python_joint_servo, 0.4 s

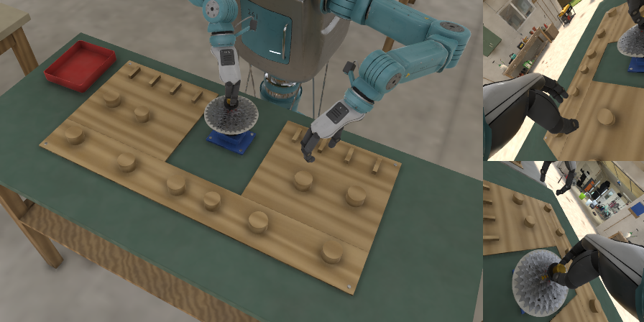R joints 125 1 -104 89 84 -50 51, 500 139 157, 2 1 -100, 70 71 2, 8, tips 14 31 124, 15 63 125, 7 45 63. L joints 129 79 -103 96 99 -66 -4, 532 428 189, 0 0 -100, -94 35 0, 50, tips 15 -14 124, 24 -79 125, 6 -79 126. Torso joints 216. Base. Camera 1160 662 960, -50 -36 -79, -61 79 2
right.servo_j([2.175, 0.014, -1.809, 1.557, 1.460, -0.881, 0.896])
right.gripper.move(0.008)
right.move_thumb(0.014, 0.031, 0.124)
right.move_index(0.015, 0.063, 0.125)
right.move_middle(0.007, 0.045, 0.063)
left.servo_j([2.247, 1.378, -1.795, 1.676, 1.720, -1.151, -0.064])
left.gripper.move(0.050)
left.move_thumb(0.015, -0.014, 0.124)
left.move_index(0.024, -0.079, 0.125)
left.move_middle(0.006, -0.079, 0.126)
torso.move(0.216)
base.move(0.000, 0.000, 0.000)

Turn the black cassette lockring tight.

right.servo_j([2.180, 0.018, -1.799, 1.558, 1.474, -0.895, 0.885])
right.gripper.move(0.000)
right.move_thumb(0.017, 0.051, 0.117)
right.move_index(0.019, 0.043, 0.117)
left.servo_j([2.249, 1.379, -1.794, 1.678, 1.720, -1.153, -0.062])
left.gripper.move(0.049)
